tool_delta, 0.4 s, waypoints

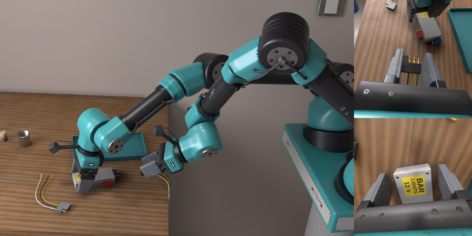R -235 962 1206, -24 97 -8, -34 -1 94, 82. L -36 879 1171, -85 53 2, 6 5 100, 34. Camera 984, 3 52 85, 100 -6 0

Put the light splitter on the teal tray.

R500500502500500501460 L500500500500500500466
